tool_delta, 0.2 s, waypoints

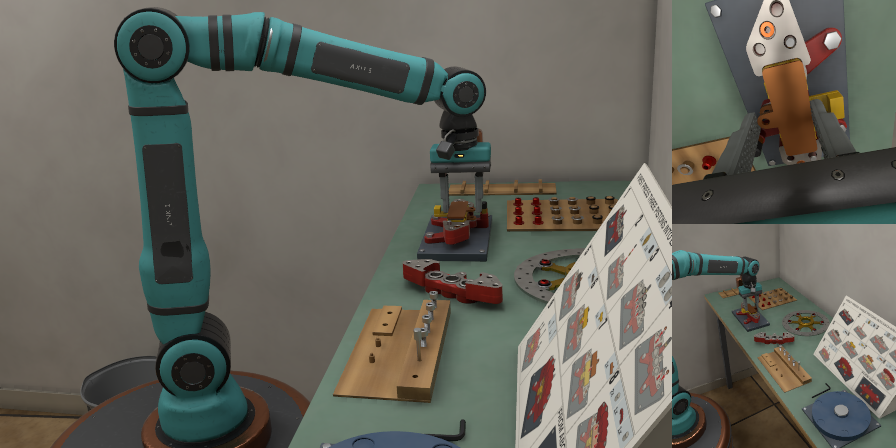R 209 433 1312, 0 100 0, -97 0 25, 51. Camera 505, -3 32 95, 100 9 0

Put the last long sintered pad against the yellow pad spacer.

R500500500501501500515
